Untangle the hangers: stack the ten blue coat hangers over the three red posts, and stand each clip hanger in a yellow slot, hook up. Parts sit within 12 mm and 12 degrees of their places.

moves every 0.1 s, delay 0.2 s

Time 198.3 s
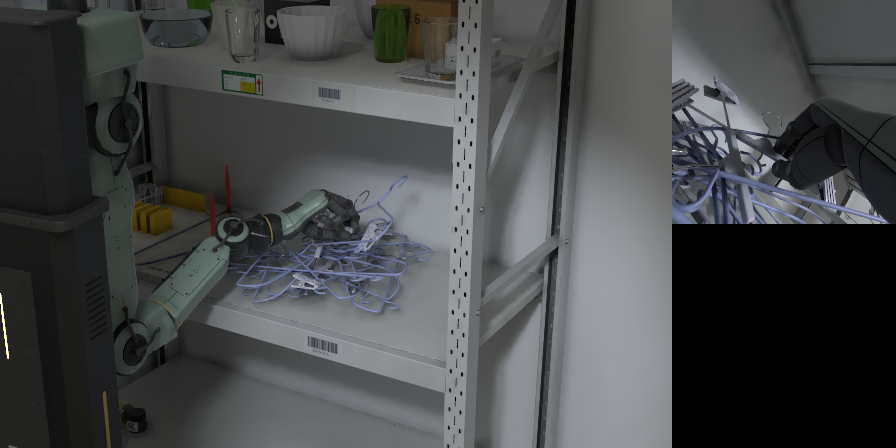C521 R508700769580554528545417532002t519544648i531564650m509567650r486552567e404714670

Re498481497
Re498481497
Re498482498
R500500500e499484498
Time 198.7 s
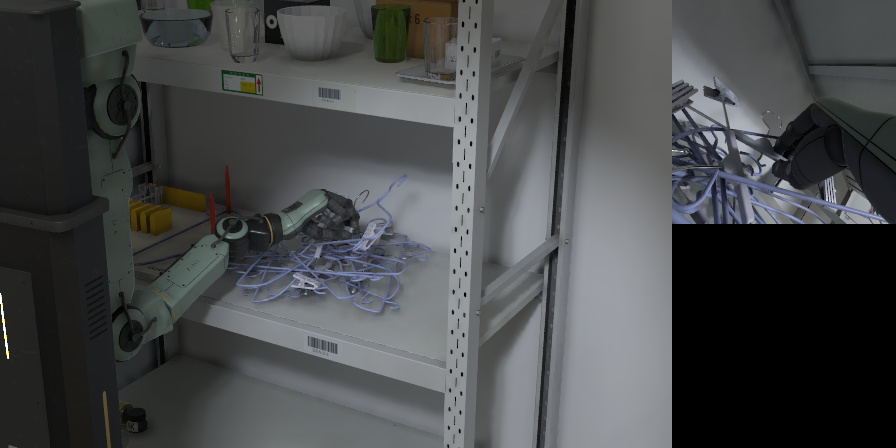C521 R508700769580554528545417532002t519544648i531564650m509567650r486552567e403706669

R500499500e499488499
Re500492499
hold
hold
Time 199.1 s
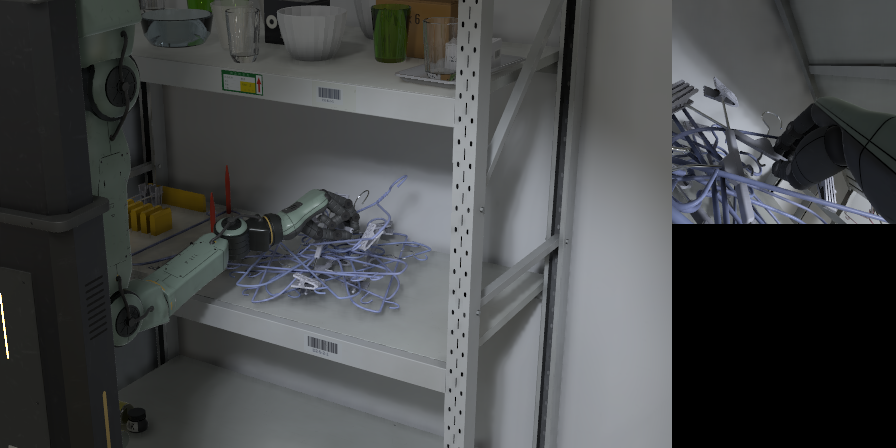C521 R508700769580554528545417533002t519544648i531564650m509566650r486552567e403701668

Rt505522492m498487492
hold
hold
hold
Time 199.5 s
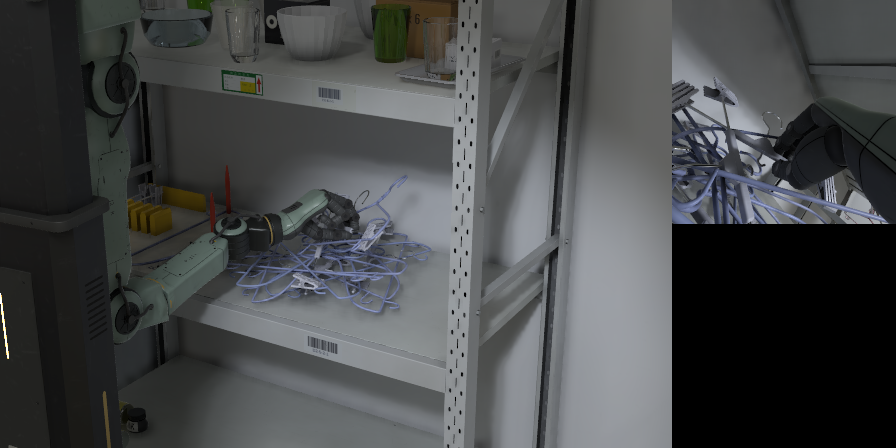C521 R508700769579554528545417533002t520544648i531564650m509566650r486552567e403701668

hold
R503498500499498503500
R505496500499495505500
R506495500499494505500
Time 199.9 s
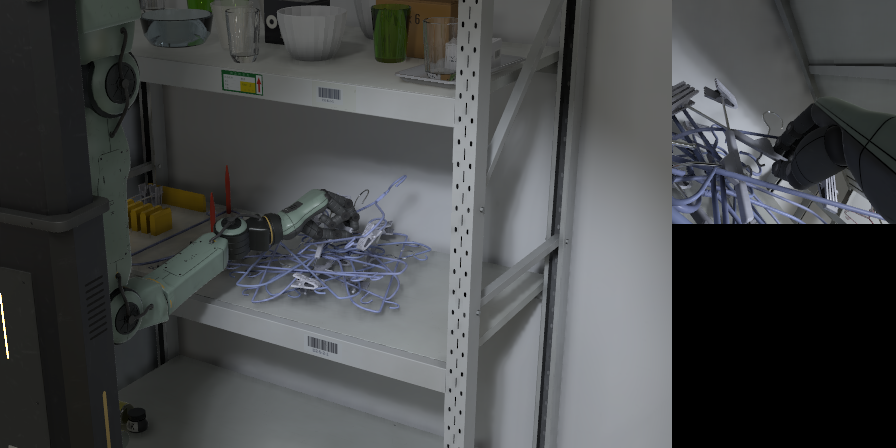C521 R508700769579555528546417533002t520544648i531564650m509566649r486552567e403701668

R505495500498494505500
R504494501498494505500
R504494501498494505500
R505495500499494505500
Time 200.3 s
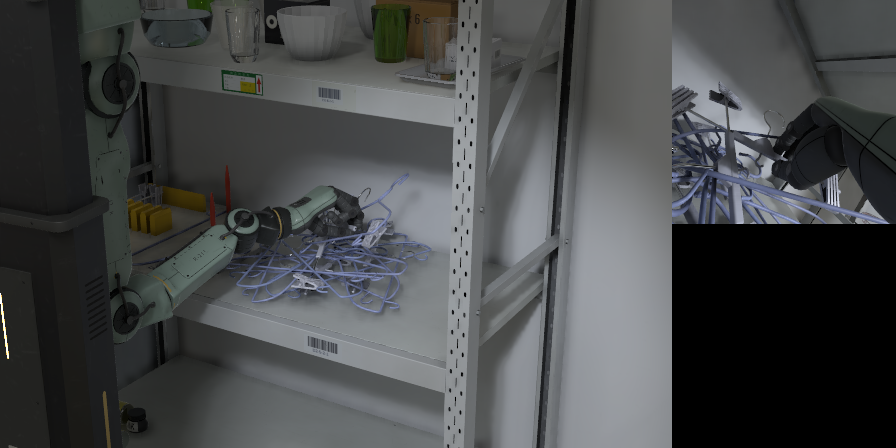C521 R510698769571562533549422540002t520543648i531564650m509566649r486552567e403701669

R505494498498495505500
R504490495496495506500
R503493492494498509500
R501503489492503514500
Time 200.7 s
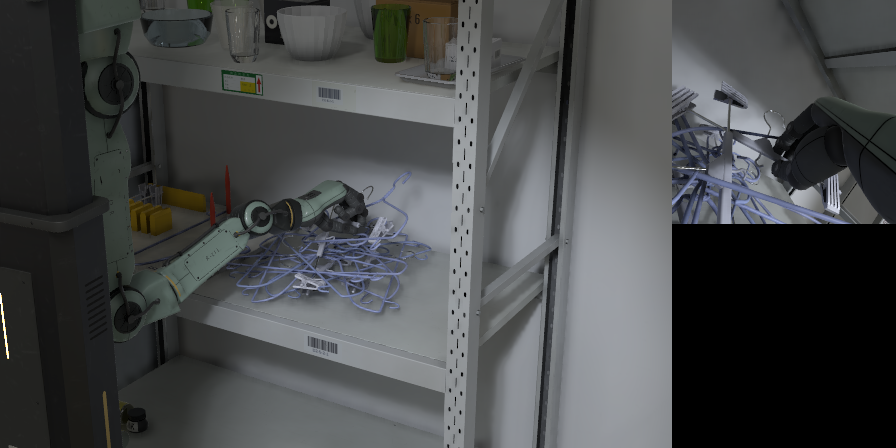C521 R512696769563568536551428547002t520543648i531564650m509566649r486552567e405701671

R500510487490508518500
R500512487490509518500
R501512488490509518500
R501512488489509518500t504523492m498489495
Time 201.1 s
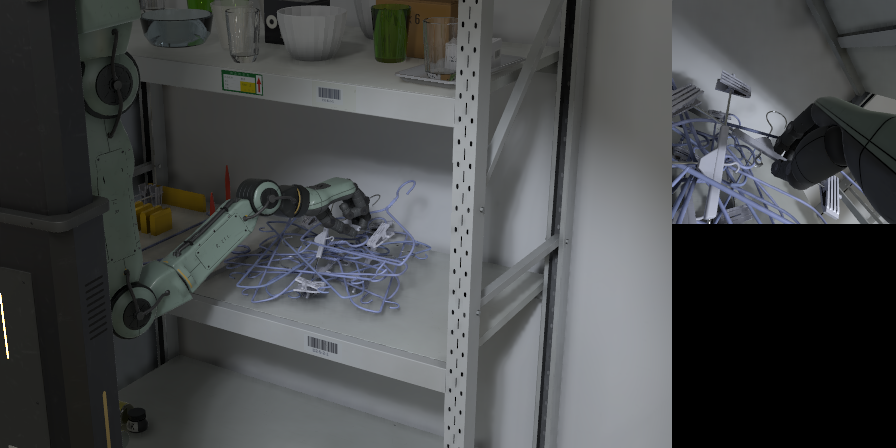C521 R512699763548585524568447551002t521543648i531565651m509565648r486552567e411700677

R500510489491510516500
R497508491496513512500
R493505494500516508500
R491502497504518503500
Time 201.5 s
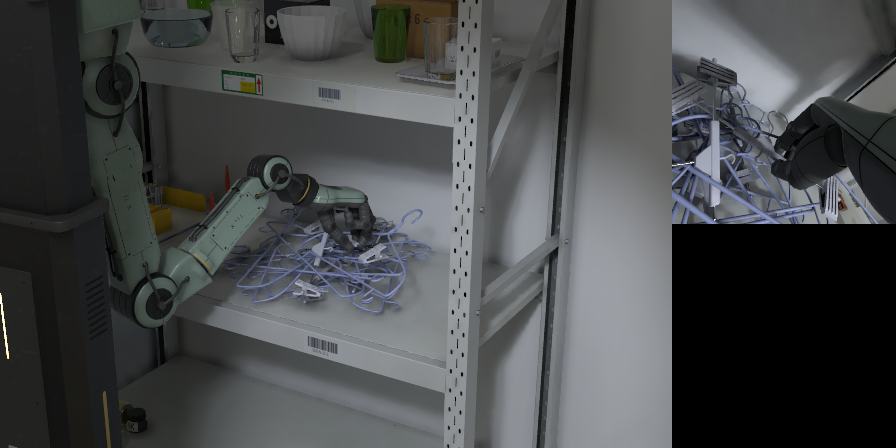C521 R511704757527596507585473544002t520543648i531565651m507565649r486552567e418699684

R489501499507519500500
R488501500507520500500
R488501500507520502500
R487502500506520505500
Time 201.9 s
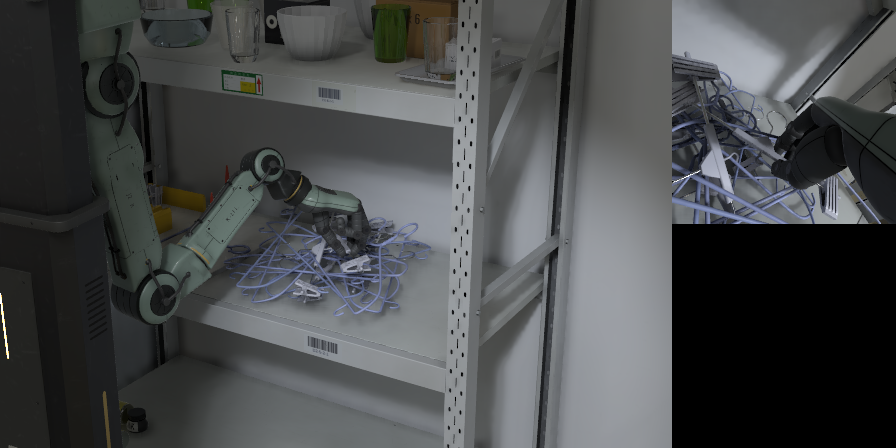C521 R506706756524597507595475517002t520543648i531565651m507565649r486552567e416699685

R487501500506520507500
R487501500506519507500
R486502500506519508500
R485501499506520509500t503523491m500490494
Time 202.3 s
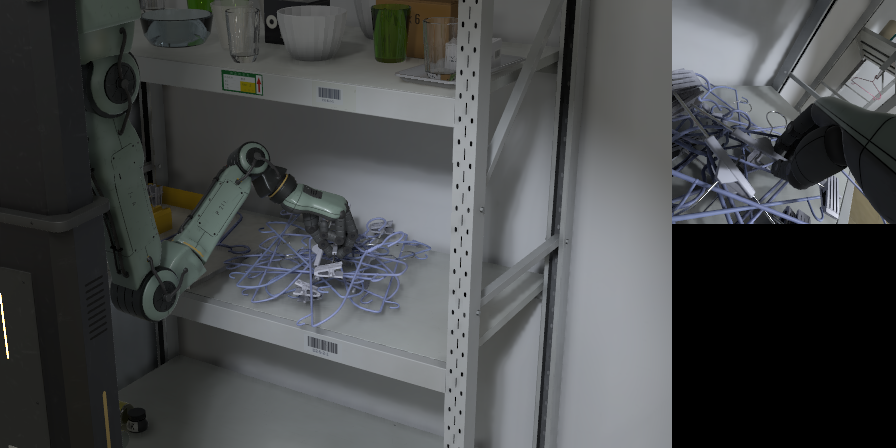C521 R500706756520597511597482484002t520543648i531565651m507565649r486552567e417699689

R486501497503517506500
R491502492498511501500
R494502487493504497500
R495501484489498494500
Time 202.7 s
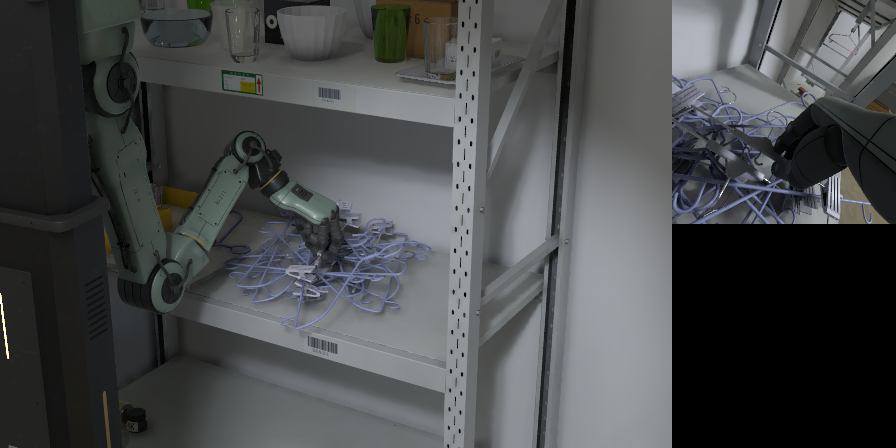C521 R494707755514598513590492458002t520544648i531565651m508565649r486552567e418698693

R494500487489496495500
R492498493493497498500
R492498498496498500500
R496499500
